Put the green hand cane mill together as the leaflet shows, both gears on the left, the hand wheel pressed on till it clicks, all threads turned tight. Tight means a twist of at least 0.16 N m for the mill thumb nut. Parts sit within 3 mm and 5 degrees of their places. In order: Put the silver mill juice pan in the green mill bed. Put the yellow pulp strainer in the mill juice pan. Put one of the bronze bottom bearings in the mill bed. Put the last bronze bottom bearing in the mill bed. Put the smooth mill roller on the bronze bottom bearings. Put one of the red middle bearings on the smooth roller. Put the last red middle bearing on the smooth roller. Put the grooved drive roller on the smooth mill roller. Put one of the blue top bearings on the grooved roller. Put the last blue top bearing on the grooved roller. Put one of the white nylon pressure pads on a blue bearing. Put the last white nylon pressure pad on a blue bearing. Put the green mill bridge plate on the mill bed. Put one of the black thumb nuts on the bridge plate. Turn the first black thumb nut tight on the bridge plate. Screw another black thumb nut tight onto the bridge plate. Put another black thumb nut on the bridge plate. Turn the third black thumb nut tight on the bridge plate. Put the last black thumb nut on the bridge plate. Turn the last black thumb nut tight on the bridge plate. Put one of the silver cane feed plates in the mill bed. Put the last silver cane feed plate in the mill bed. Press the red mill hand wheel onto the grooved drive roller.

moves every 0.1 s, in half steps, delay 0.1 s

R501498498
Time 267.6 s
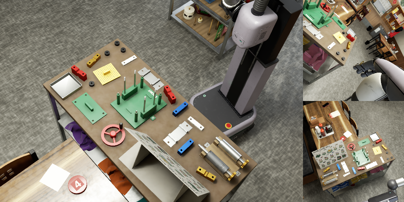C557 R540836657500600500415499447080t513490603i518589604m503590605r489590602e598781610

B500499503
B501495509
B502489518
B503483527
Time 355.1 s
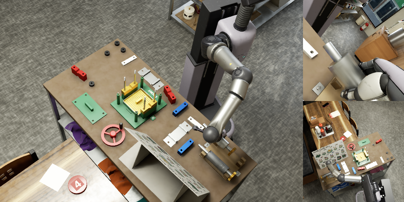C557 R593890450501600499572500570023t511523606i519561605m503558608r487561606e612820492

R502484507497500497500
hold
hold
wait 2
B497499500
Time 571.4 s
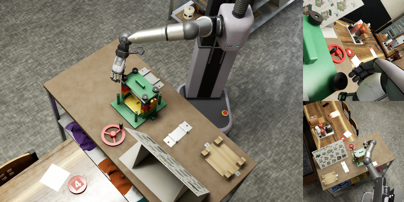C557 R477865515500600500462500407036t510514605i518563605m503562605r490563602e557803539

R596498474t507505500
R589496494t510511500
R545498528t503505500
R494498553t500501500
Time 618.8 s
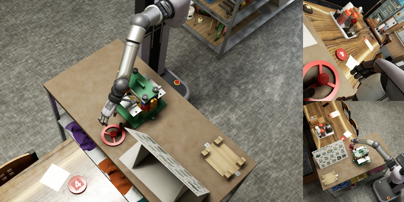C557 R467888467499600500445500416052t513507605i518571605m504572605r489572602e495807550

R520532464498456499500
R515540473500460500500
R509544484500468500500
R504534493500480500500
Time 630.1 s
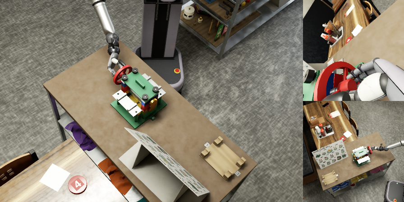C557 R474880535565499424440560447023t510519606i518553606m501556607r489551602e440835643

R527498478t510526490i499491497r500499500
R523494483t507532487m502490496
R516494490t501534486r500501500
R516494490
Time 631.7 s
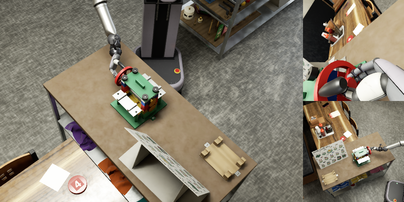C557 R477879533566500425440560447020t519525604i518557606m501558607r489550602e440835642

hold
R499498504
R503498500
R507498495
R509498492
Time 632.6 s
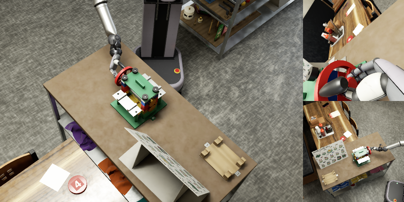C557 R477879533565499424440560447020t519525604i518557606m501558607r489550602e441834641

hold
R507498495
R508498494
hold
hold
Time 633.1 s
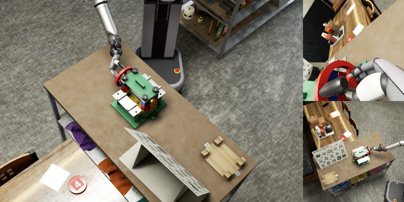C557 R477879532565499424440560447020t519525604i518557606m501558607r489550602e442834640

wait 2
R504500498t499515495i499493498m501493498
R502500501t501500500i500499500m500499500
Rt500499500i500501500m500501500r500502500
Rt500498500i500503500m500503500r500503500
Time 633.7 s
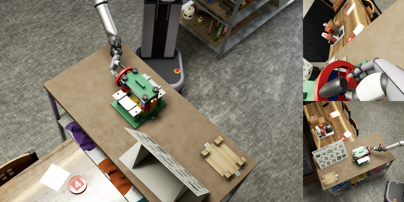C557 R477879532566499425440560447024t519523604i518558607m501560607r489551602e441835641

Rt500497500i500504500m500504500r500505500
R499498504t498493500i500507499m501507499r500510500
R483498523t496484500i500513499m501512498r500513500
R464496543t495485500i500512499m502512498r500517500
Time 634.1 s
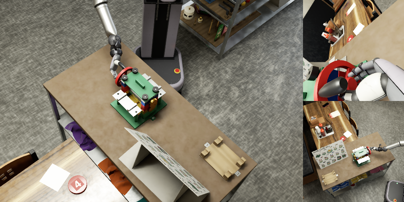C557 R477879533566499425440560447038t517516604i518566606m502567606r489561602e440835642

R448490558m501507499r500513500
R443484564t497495500
R443476564m501500500
R448470561
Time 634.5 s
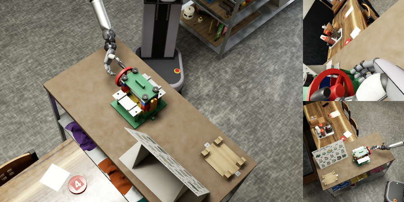C557 R466877544566499424440560447056t513505604i518574605m503574605r489573602e433836655

R465476544r500501500
hold
hold
hold
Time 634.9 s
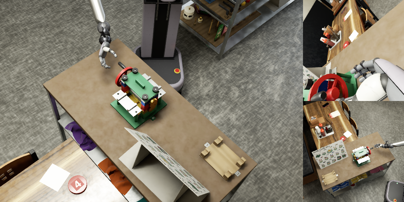C557 R462874549566499425440560447057t513504604i518574605m504574605r489574602e431836662

hold
hold
hold
hold
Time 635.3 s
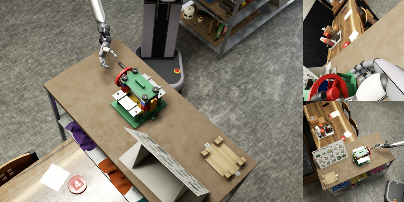C557 R462874549566499425440560447057t513504604i518574605m504574605r489574602e431836662

hold
hold
hold
hold
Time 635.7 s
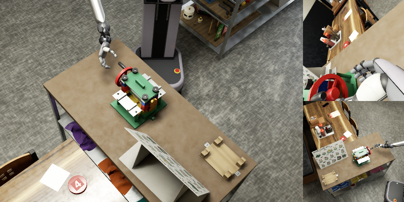C557 R462874549566499425440560447057t513504604i518574605m504574605r489574602e431836662

done
